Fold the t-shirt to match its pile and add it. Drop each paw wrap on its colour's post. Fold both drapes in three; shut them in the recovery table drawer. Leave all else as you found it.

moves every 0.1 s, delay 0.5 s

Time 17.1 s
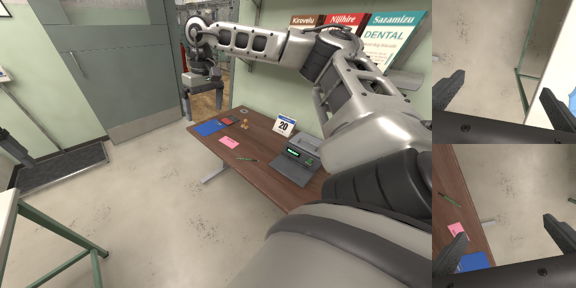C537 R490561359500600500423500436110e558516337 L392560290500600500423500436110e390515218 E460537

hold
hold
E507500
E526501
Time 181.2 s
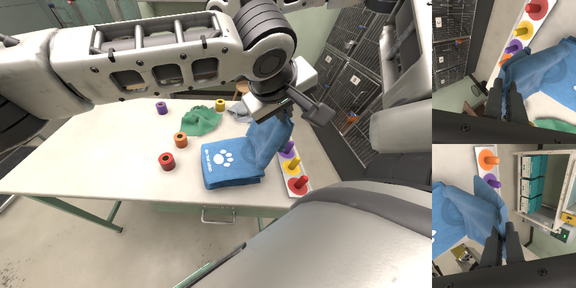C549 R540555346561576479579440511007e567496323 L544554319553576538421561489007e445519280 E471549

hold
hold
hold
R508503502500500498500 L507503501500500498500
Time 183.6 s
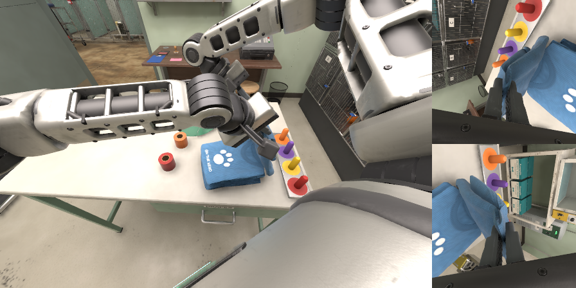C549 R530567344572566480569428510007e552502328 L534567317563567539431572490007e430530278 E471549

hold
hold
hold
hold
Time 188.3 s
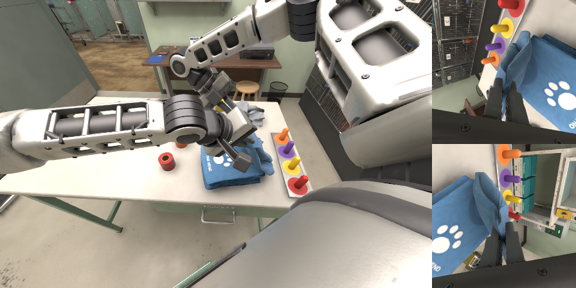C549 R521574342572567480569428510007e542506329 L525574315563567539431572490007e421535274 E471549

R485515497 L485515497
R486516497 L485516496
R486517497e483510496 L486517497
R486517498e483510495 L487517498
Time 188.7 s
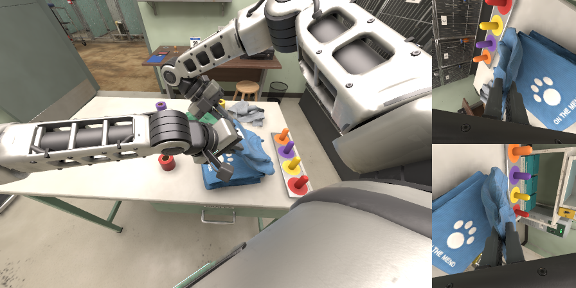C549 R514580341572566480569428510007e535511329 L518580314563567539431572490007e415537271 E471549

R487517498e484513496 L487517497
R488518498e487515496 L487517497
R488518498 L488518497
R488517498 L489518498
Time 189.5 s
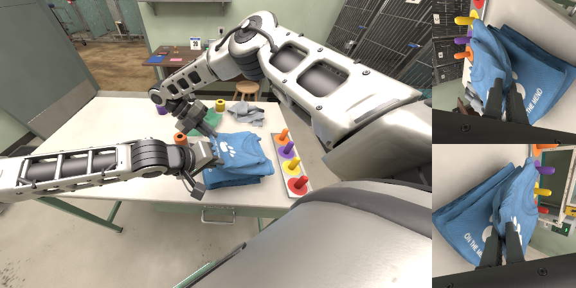C549 R502595339572566480569428510007e521523327 L506594312563567539431572490007e405545263 E471549

hold
hold
hold
hold
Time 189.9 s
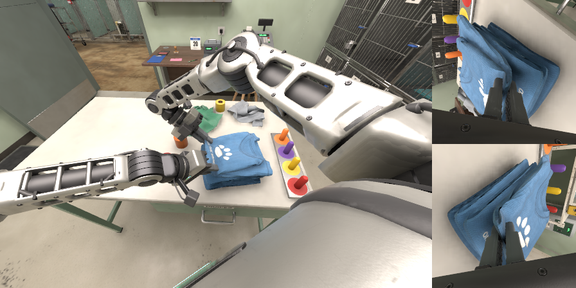C549 R498601338572566480569428510007e516529325 L502601311563567539431572490007e403548260 E471549

R497503500 L497503499
R495506499 L495506499
R496505499 L495505499
hold
hold
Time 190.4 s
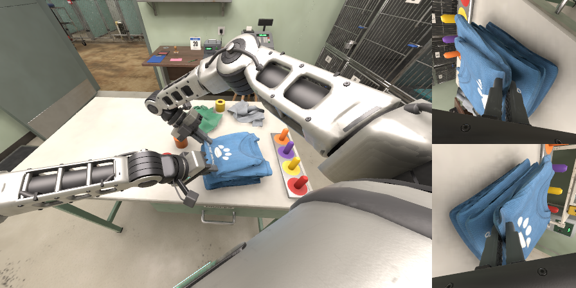C549 R497601338572567480569428510007e516529325 L502601311563567539431572490007e403549260 E471549

hold
R500500500500500500513 L500500500500500500513
hold
hold
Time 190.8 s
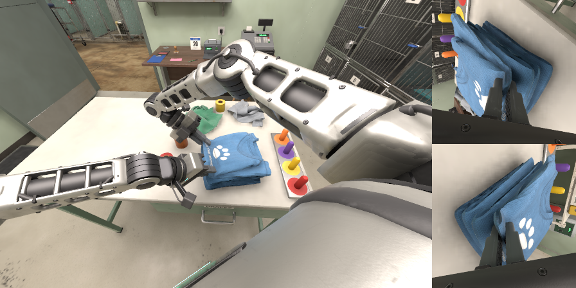C549 R496603338572566480569428510007e515531325 L500603311563567539431572490007e402549259 E471549

hold
hold
hold
R499500499
R496500499 L496500499
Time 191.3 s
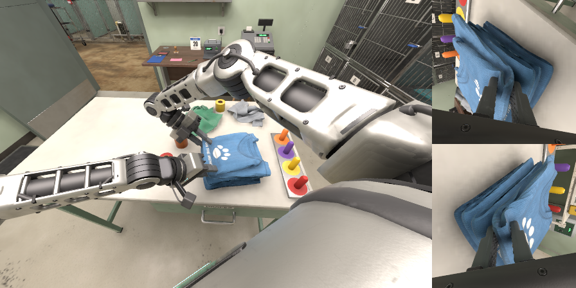C549 R496603338572567480569428510020e515531325 L500603311563567539431572490019e402549259 E471549

R492500499 L492500498
R488500498 L488500498e492492495
R485499497 L486499497e489490493
R484499497 L484499497e489492491
R484499496 L484499497e490492491
R485499496 L484499497e490491491
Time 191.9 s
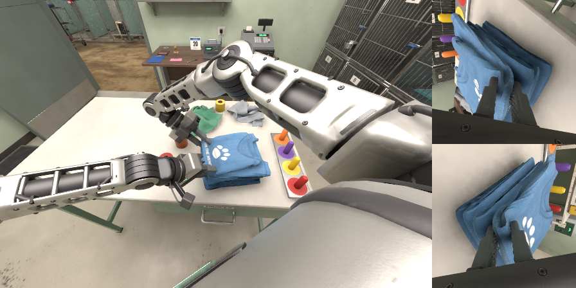C549 R495603338572566480569428510020e514531324 L499603310563567539431572490019e401549258 E471549

R486499497 L486499497e491491492
R488500498 L489499498
R492500499 L492499499
R496500499 L496500499
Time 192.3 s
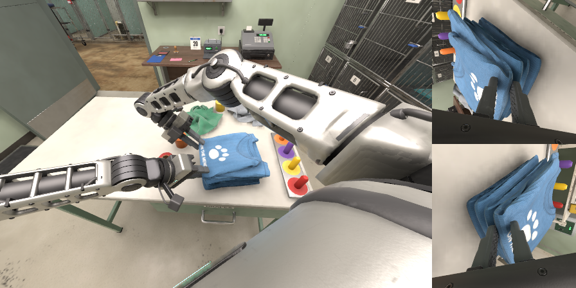C549 R489602337572566480569428510020e509534321 L493602309563567539431572490020e398546255 E471549

R499500500
hold
hold
R498499503500501503540 L496499503500501503540
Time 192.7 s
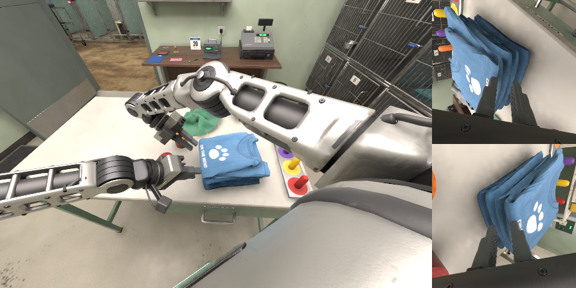C549 R483602336572566480569428510020e503537316 L487601308563567539431572490020e394542252 E471549

R495498506500502507540 L491498506500502506540
R492496509501503510540 L487496508499504510540
R490495511501504512531 L484495509499505512525
R490495512500504513500 L483495511499504513500
R490496512500504513500 L483495511499504513500
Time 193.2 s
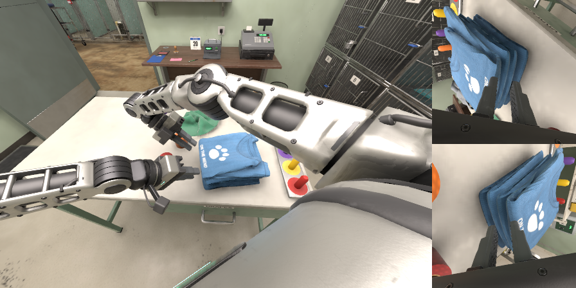C549 R482602335572566480569428510020e502538315 L486602308563567539431572490020e393541251 E471549

R490495511501504513500 L483495511499505513500
R490495511501504513500e513487509 L482495510499505514500e509480508
R490495512501504514500e512488509 L482495511499504514500
R490495512501504514500 L482495511499504513500
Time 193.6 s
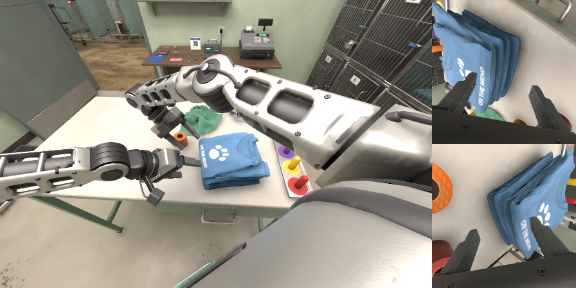C549 R479600339561576478578438506080e505534318 L481600311556575535422562493080e395532254 E471549

R490495512500503513500 L483496511499504513500
R490495512500503513500 L483495511499504513500
R490495512501504513500 L483495511499505513500
R490495511501504513500 L483495511499505513500
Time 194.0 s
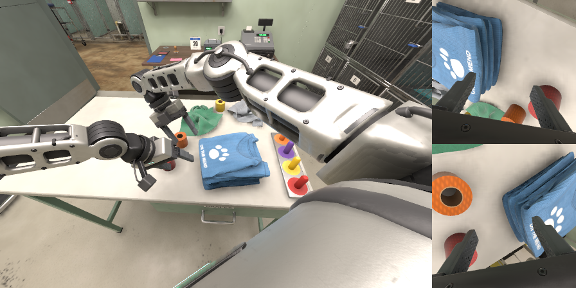C549 R475598344544587476589455501080e510530322 L474598316542585531411545498080e398524258 E471549

R490496511500504513500 L482495510499504514500
R490496512500504513500 L483495510499504513500
R493497509501503510500 L487497509499503510500
R495498506501502507500 L491498506500502507500
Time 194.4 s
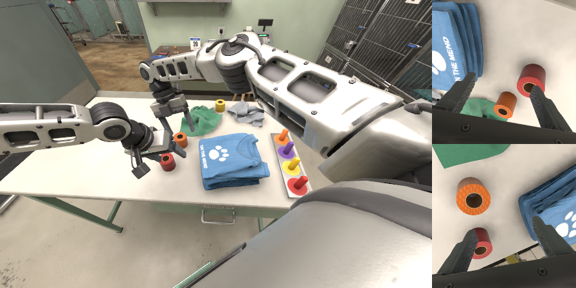C549 R470597349524594475596474496080e516528325 L466597321526593528404526504080e402519261 E471549

R497498503 L495498503500501504500
L498499501
R500500500
hold
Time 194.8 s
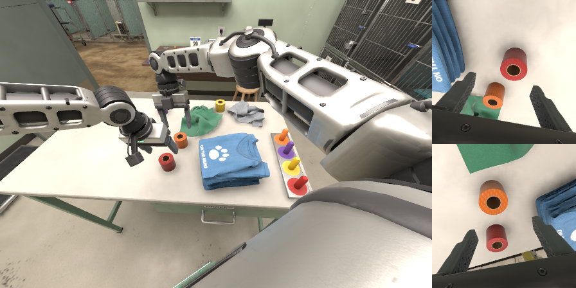C549 R466594355504597475599493489080e522527328 L458594325509596525401507510080e406515264 E471549

hold
hold
hold
R500501499
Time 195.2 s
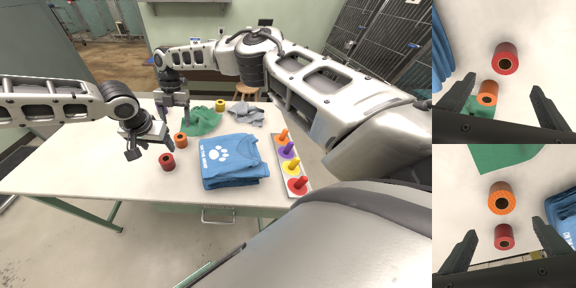C549 R465594356497597476599500488080e524527329 L456594327503597524401500512080e408514265 E471549

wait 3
R501506501 L500507502
R501513501 L501514504
R500521500e497509499 L502521506e507510507
R499525500500500501500e496511498 L502525506
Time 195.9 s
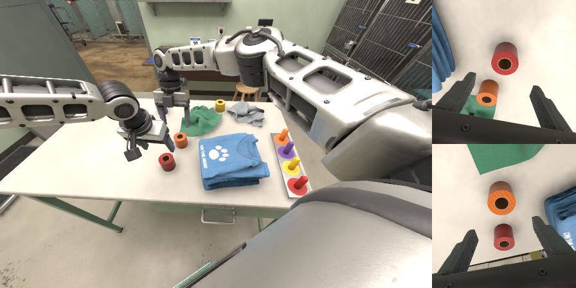C549 R465594356498597476599499488080e524527329 L456594327503597524401500512080e408514265 E471549

R500528500 L501527504
R500528500 L501528503
R500528501 L500528501
R500527500 L500527500
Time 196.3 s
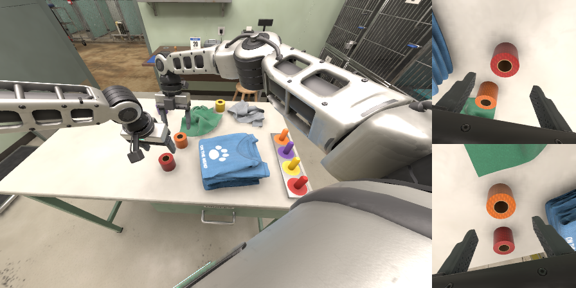C549 R465598356498597475599499488080e524528329 L456598328503597524401500512080e409516266 E471549

R500521500 L500521500
R500514500 L500515500
R500507500
L500502500
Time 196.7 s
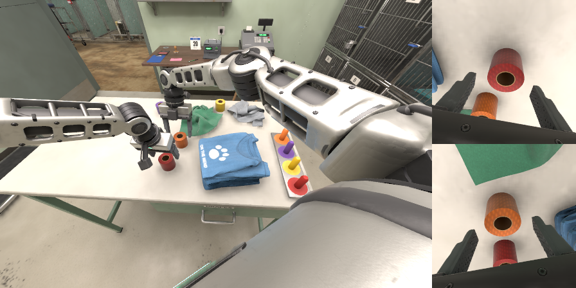C549 R465609356497597475599500488080e522534328 L457609330503597524401500512080e412522269 E471549

hold
hold
R500500500
hold
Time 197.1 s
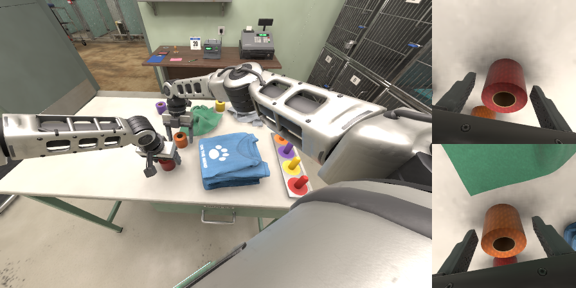C549 R465618356497597475599500488080e519541326 L457618330503597524401500512080e413528270 E471549

R500500500500500500496 L500500500500500500496
hold
R500500500500500500496 L500500500500500500496
hold
R500500500500500500496 L500500500500500500496
hold
R500500500500500500496 L500500500500500500496
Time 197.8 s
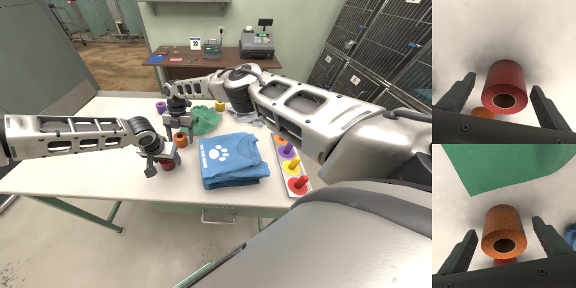C549 R465618356497597476599500488076e519541326 L457618330503597524401500512077e413528270 E471549

hold
R500500500500500500496 L500500500500500500496
hold
R500500500500500500496 L500500500500500500496
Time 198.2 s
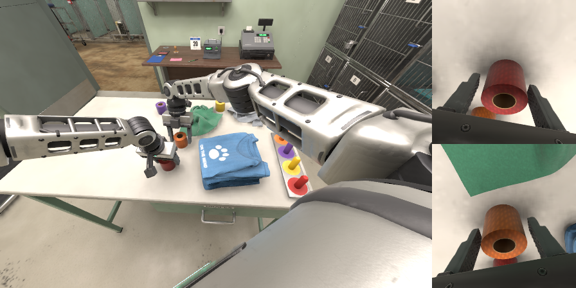C549 R465618356497597476599500488068e519541326 L457618330503597524401500512069e413528270 E471549

hold
R500500500500500500496 L500500500500500500496
hold
R500500500500500500496 L500500500500500500496
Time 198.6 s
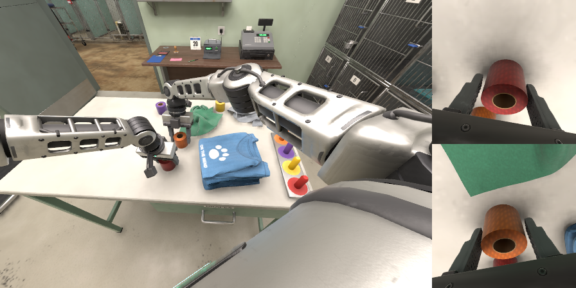C549 R465618356497597476599500488060e519541326 L457618330503597524401500512061e413528270 E471549

hold
hold
hold
L500500500500500500496
